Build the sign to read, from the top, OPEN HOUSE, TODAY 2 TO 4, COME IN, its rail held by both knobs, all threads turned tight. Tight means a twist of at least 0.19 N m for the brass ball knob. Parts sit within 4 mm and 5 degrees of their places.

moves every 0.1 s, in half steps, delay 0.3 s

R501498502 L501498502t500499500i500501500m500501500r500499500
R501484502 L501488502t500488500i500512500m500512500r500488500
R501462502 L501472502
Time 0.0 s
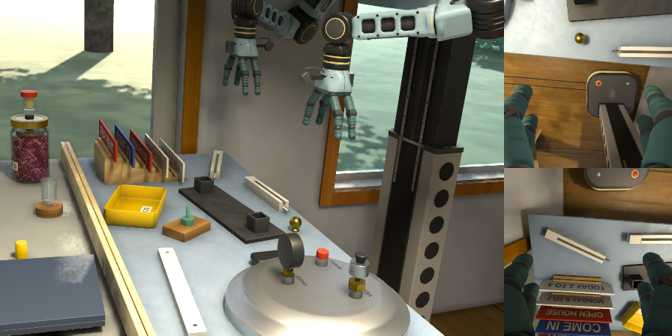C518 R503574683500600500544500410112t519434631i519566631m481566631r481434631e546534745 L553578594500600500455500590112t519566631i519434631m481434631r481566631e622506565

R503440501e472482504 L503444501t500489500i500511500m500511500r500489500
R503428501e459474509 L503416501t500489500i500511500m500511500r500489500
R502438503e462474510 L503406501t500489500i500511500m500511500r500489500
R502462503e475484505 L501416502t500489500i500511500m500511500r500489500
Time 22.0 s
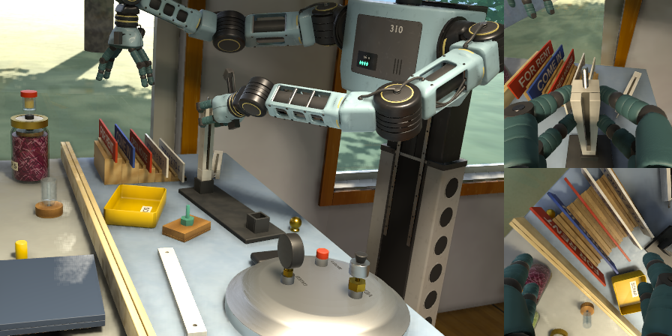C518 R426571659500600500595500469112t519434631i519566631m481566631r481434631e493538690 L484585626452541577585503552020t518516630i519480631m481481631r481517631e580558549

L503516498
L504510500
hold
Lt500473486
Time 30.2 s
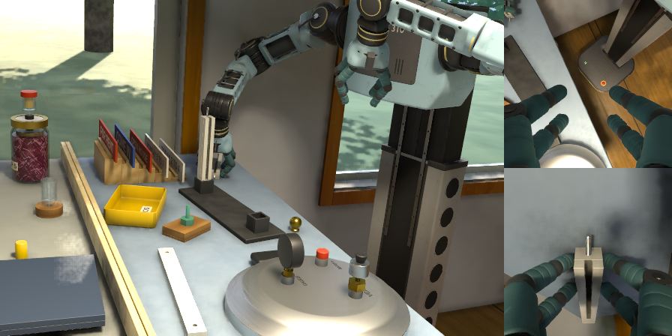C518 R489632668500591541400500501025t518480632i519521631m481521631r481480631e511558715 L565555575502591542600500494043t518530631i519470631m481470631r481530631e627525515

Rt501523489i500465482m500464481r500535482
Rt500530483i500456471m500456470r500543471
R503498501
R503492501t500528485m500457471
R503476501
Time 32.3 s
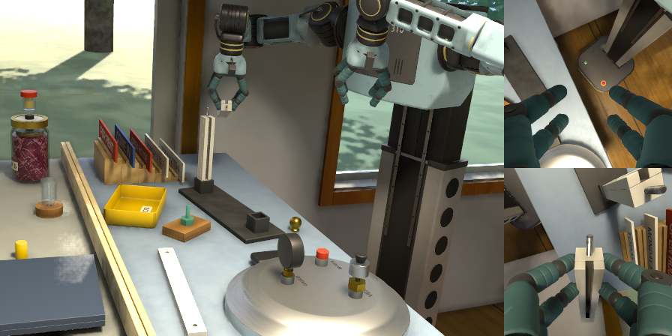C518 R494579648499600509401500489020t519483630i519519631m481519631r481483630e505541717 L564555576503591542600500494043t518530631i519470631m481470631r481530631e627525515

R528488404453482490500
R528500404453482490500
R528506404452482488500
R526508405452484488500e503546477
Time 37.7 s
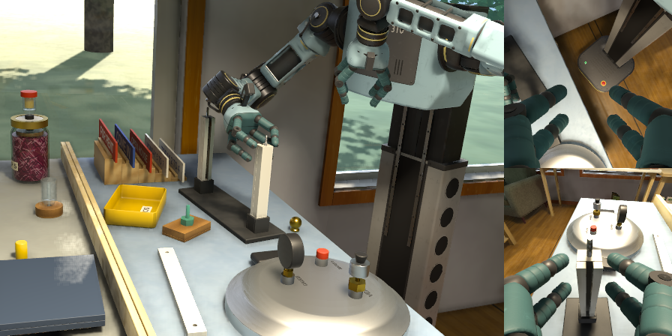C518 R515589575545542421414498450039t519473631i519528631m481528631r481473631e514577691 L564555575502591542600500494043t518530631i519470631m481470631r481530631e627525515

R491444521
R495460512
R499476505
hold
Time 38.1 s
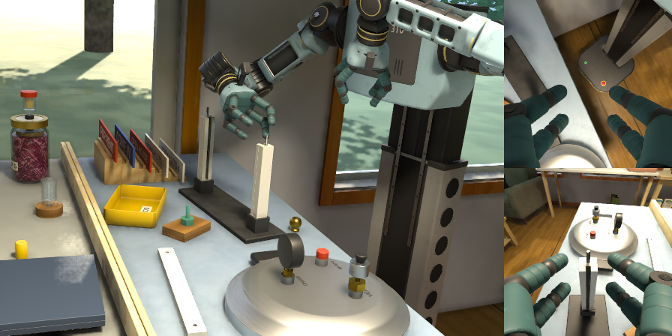C518 R512577581545542421413498450041t519472631i519528631m481528631r481472631e511573694 L564555575502591542600500494043t518530631i519470631m481470631r481530631e627525515

hold
hold
hold
B503500498
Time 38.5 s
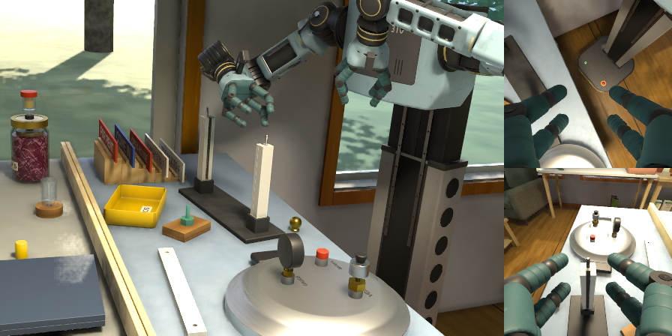C518 R511572582545542421414498450040t519472631i519528631m481528631r481472631e510571695 L564555575502591542600500494043t518530631i519470631m481470631r481530631e627525515

B511502491
B522503480
B534504470
R495504496 B543505464
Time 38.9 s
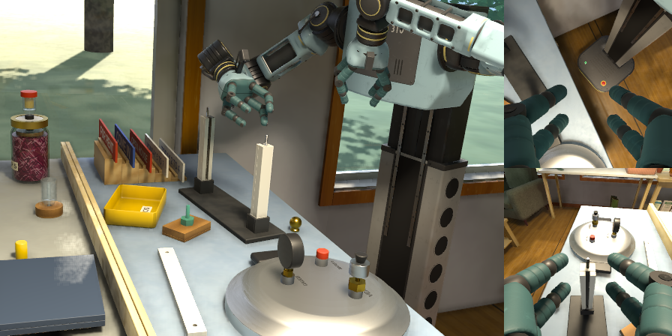C518 R510572582545542421413498450040t519472631i519528631m481528631r481472631e510571695 L564555575502591542600500493043t518530631i519470631m481470631r481530631e626525515

B549506459
B551506456
B550506457
B546505460
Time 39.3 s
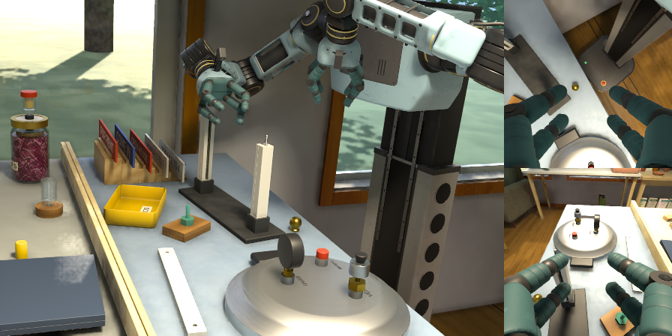C518 R494572581537542417409498458040t519472631i519528631m481528631r481472631e505571693 L546555569506591542599500484043t518530631i519470631m481470631r481530631e606525505

B540504465
B531503473
B520503483
hold
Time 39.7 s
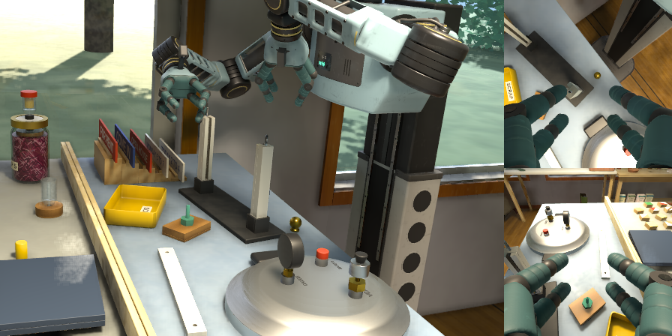C518 R471572581527542413405498470040t519472631i519528631m481528631r481472631e497571692 L522555563512591541596500472043t518530631i519470631m481470631r481530631e573525491

hold
hold
hold
hold
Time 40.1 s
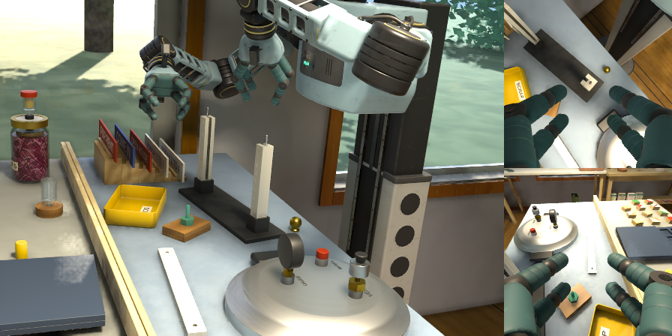C518 R463573582523542412403498474040t519472631i519528631m481528631r481472631e493571692 L513555562514591540595500468043t518530631i519470631m481470631r481530631e558525487

hold
hold
hold
hold
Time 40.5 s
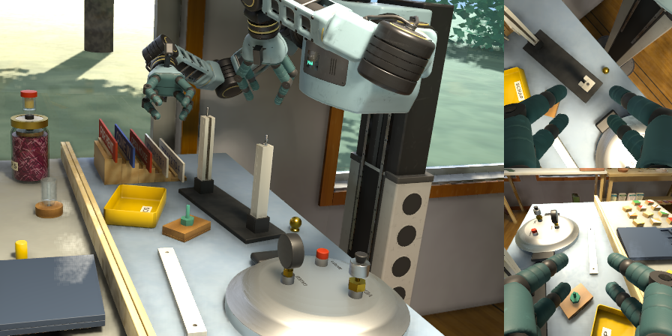C518 R464572582523542412403498474040t519472631i519528631m481528631r481472631e493571691 L514555562513591540595500468043t518530631i519470631m481470631r481530631e559525487

hold
hold
R498502508503500501500t500506500i500494500m500494500r500506500
R493504520508500502500i500489500m500489500r500510500
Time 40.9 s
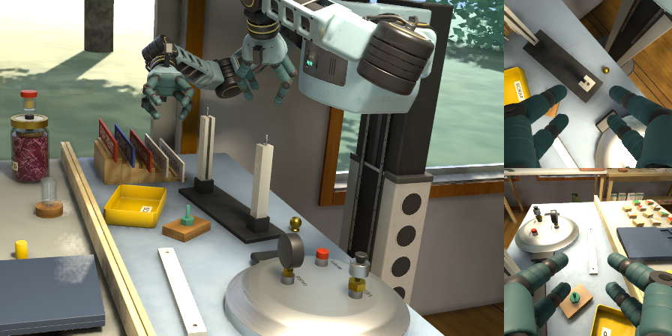C518 R464572583523542412403498474040t519472631i519528631m481528631r481472631e493571692 L514555562513591540595500468043t518530631i519470631m481470631r481530631e558525487

R483510539515500505500t500506500m500495500r500505500
R475518558523500508500t500506500i500495500m500495500r500505500
R464526578531500510500t500504499i500496499m500495499r500505499
R457532594539500512500t500513495i500482493m500480493r500520493
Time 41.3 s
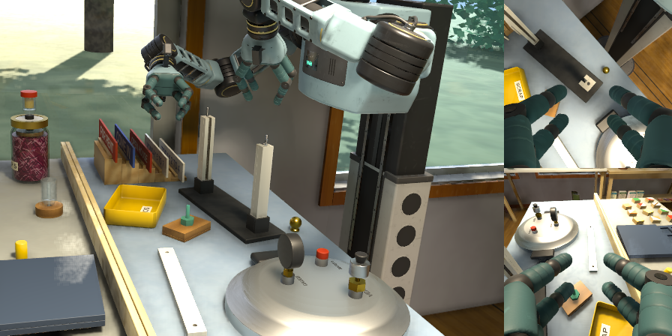C518 R463573584523544413403498474029t519477631i519522631m481522631r481478631e493571692 L514555562513591540595500468043t518530631i519470631m481470631r481530631e558525487

R453534603543500515500t500506498i500493498m500493498r500507498
R450534607546498515500t500512496i500483493m500484493r500516493
R450534609546498515500t500495502i500509503m500508503r500492503
R450536609546498515500t500494503i500510504
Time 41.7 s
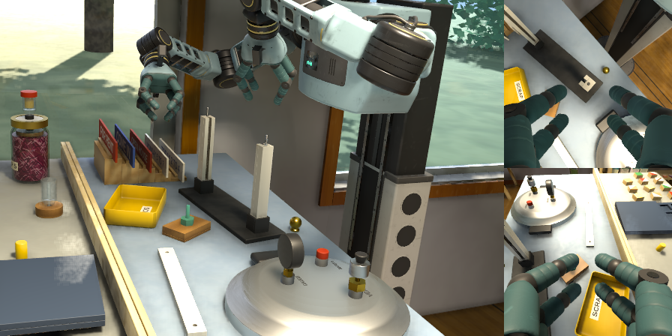C518 R457578596520559422404497474009t519486629i519511628m481511629r481489629e492566697 L514555562513591540595500468043t518530631i519470631m481470631r481530631e558525487

R450536609545498518500t500492503
R450536607545498518500m500506502
R449536608545498518500
R450536607545498518500
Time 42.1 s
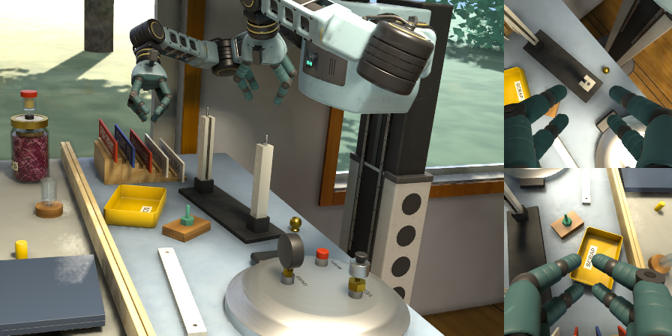C518 R450583612515575436404495472010t519486630i519512629m481512629r481488629e491559703 L514555562513591540595500468043t518530631i519470631m481470631r481530631e558525487

R450538609546498520500
R450538607544498521500
R451540608544498521500
R453540603543498519500
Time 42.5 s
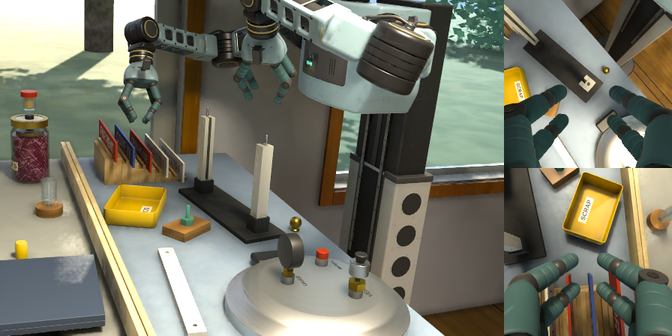C518 R440590631506591458405492469019t519483631i519517631m481517631r481483631e491553706 L514555562513591540595500468043t518530631i519470631m481470631r481530631e558525487

R458542595540498518500
R463540581535498517500
R473534561526498513500
R482524540518498511500
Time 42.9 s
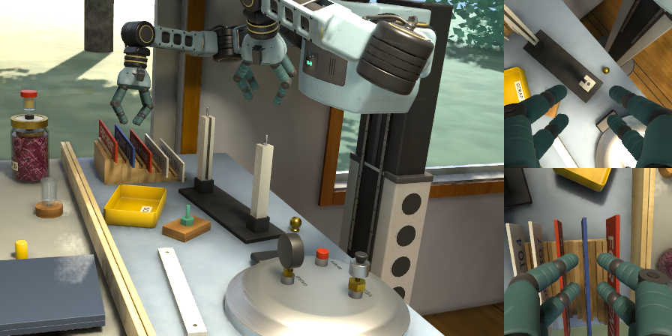C518 R431597649496598480406490466019t519482631i519517631m481518631r481483631e492550709 L514555562513591540595500468043t518530631i519470631m481470631r481530631e558525487

R492514523510498506500
hold
hold
R502500499
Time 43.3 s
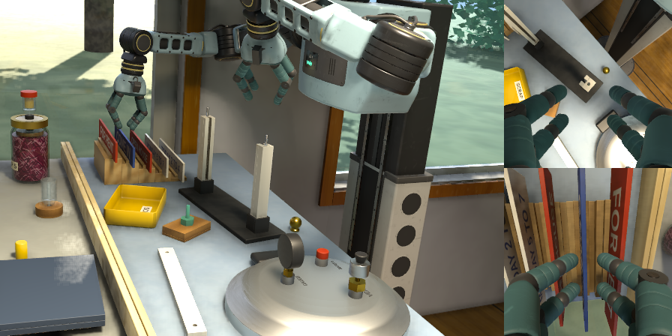C518 R426602659490599494408488464019t519482631i519517631m481518631r481483631e492549710 L514555562513591540595500468043t518530631i519470631m481470631r481530631e558525487

R502500499
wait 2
R502502499
R502508499
R503520498
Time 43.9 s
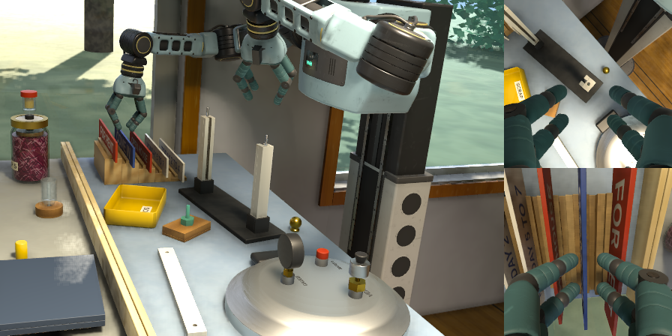C518 R426603659489599495408488463019t519482631i519517631m481518631r481483631e492549710 L514555562513591540595500468043t518530631i519470631m481470631r481530631e558525487

R504528500501502502500
R504536500
R504536500
R503530501
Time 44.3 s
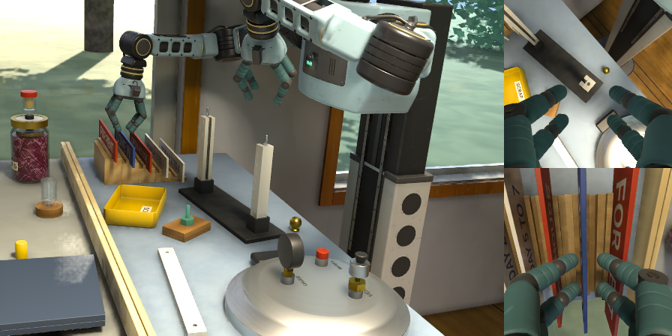C518 R426605659489599495408488463019t519482631i519517631m481518631r481483631e492550709 L514555562513591540595500468043t518530631i519470631m481470631r481530631e558525487

R502522499500500500500
hold
hold
hold
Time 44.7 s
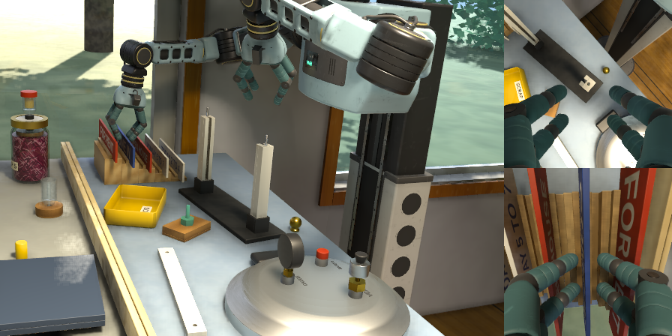C518 R426610659488599496408488464019t519482631i519517631m481518631r481483631e493552709 L514555562513591540595500468043t518530631i519470631m481470631r481530631e558525487

hold
R503498501504500491500t500505500i500495500m500495500r500504500
R503498501506500483500
R502498499507500480500t500505500i500494500m500495500
R501498497506498483500t500505500i500494500m500495500r500504500
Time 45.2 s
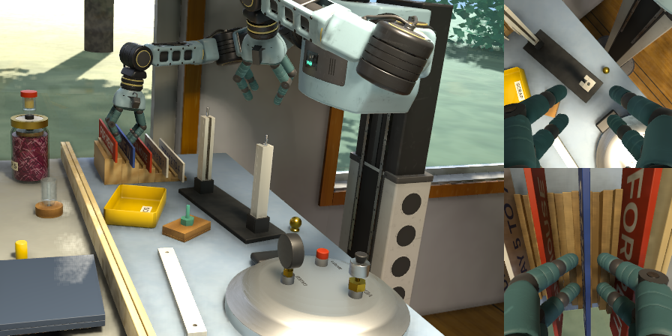C518 R426612659488599496408488464019t519482631i519517631m481518631r481483631e493552709 L514555562513591540595500468043t518530631i519470631m481470631r481530631e558525487

Rt500505500i500494500m500495500r500504500
Rt500505500i500494500m500495500
R503498501502500499500t500501500i500499500m500495500r500504501
Rt500500499m500500499r500504500
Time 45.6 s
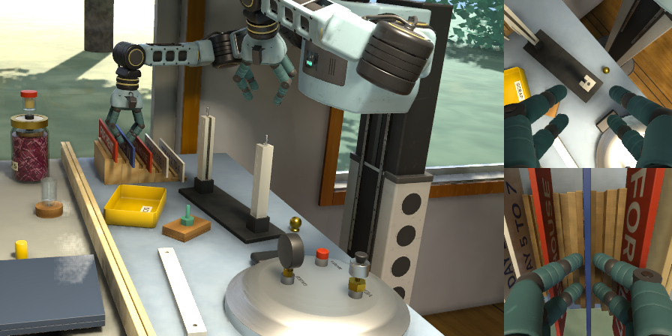C518 R426612659497600499407496463009t519488631i519512631m481513631r481487631e490554705 L514555562513591540595500468043t518530631i519470631m481470631r481530631e558525487

Rt500507497i500489495m500491496r500508497
R502498499t500519491i500472484m500475485r500524486
R502492499t500527484i500460470m500462472r500536473 L498500492
R502484499t500529481i500458465m500460467r500538468 L491498480
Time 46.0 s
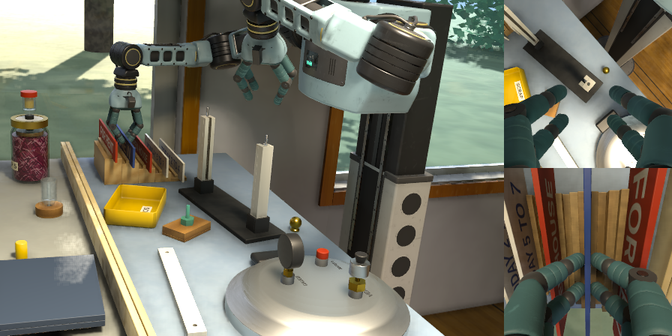C518 R426611659500600500407500463004t519490631i519510632m481509632r481490632e489554703 L514555562513591540595500468043t518530631i519470631m481470631r481530631e558525487

R503468498 L479498459
R506452494r500537469 L469498442
R513436479 L461500428
R523428459500498500500 L461500423
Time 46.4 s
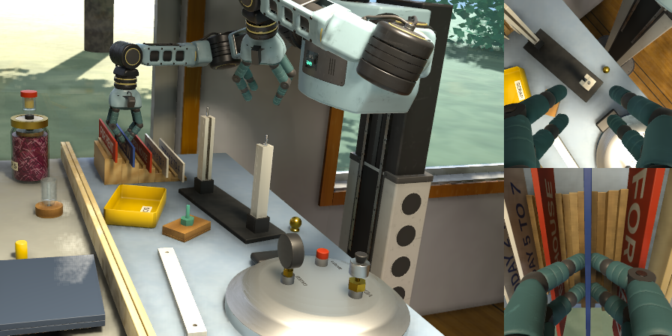C518 R426611659500600500407500463000t519493630i519508631m481507630r481492630e489554703 L513555561513591540595500468043t518530631i519470631m481470631r481530631e559525487

R534428435498496501500 L468500435
R547432413 L478498453
R559434402497494499500e475502468 L489498472
R570436396497494499500e472502463
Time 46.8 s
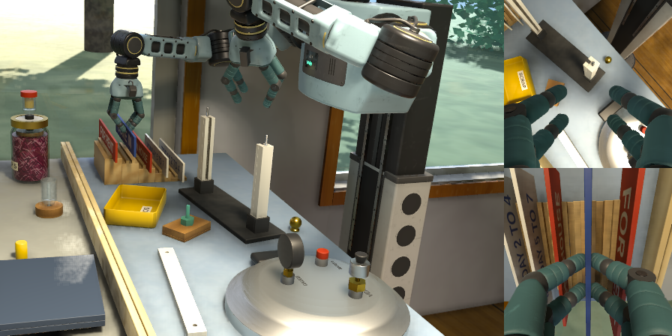C518 R428602657500600500407500463000t519493630i519508631m481507630r481492630e488552704 L508555551514591540595500468043t518530631i519470631m481470631r481530631e561526486

R577438396497494499500e469488465
R582440398497494499500e466472469
R589440401497492499500e464460470
R594440407497492499500e462452466
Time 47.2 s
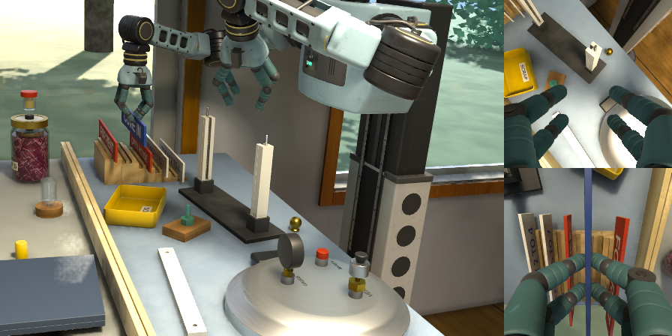C518 R434593644499600499408499460000t519493630i519508631m481507630r481492630e485552700 L505555545514591540595500468043t518530631i519470631m481470631r481530631e561526486

R601440415e463444468 L503500501
R606442419496494498500e464442461
R609442424496494498500e466442460
R612442429496494498500e468448452
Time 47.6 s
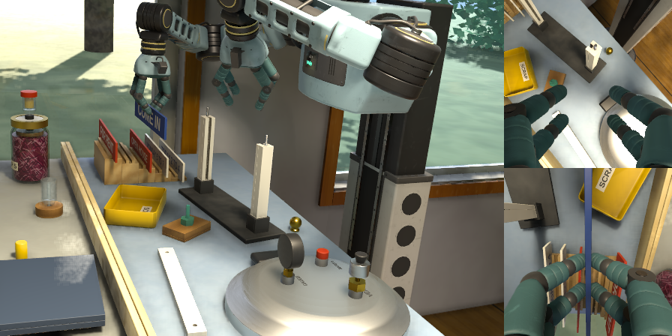C518 R447583628499600498410498457000t519493630i519508631m481507630r481492630e479547695 L504555545513591540595500468043t518530631i519470631m481470631r481530631e561526486

R617444435496494498500e469442446
R619446439497494499500e471438445
R623452446497494499500e474440439
R624462450499494498500e476452431
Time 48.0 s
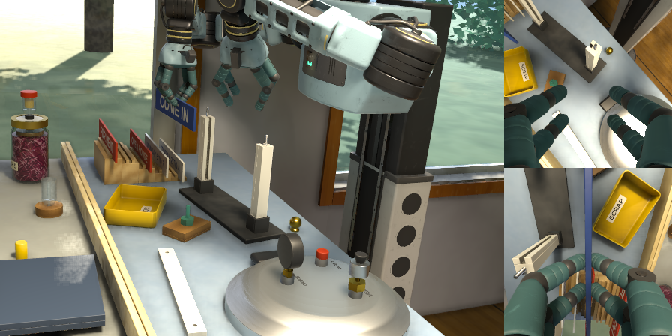C518 R466573614499600497411497454000t519493630i519508631m481507630r481492630e474538689 L505555545513591540595500468043t518530631i519470631m481470631r481530631e561526486

R616484457498494497500
R602506465
R578526476498496497500
R554538485
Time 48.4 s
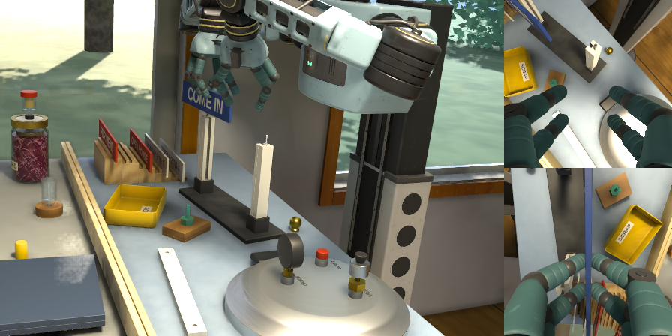C518 R482566605498600496413496451000t519493630i519508631m481507630r481492630e470529679 L505555544513591540595500468043t518530631i519470631m481470631r481530631e561526486

R530536492
R515526498
R507514501
Rt500527482
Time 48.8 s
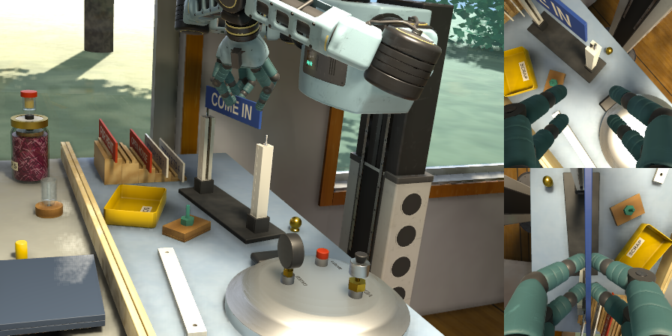C518 R498567599499600495414497449000t519493630i519508631m481507630r481492630e468529670 L505555544513591540595500468043t518530631i519470631m481470631r481530631e561526486

hold
R501500502
hold
hold
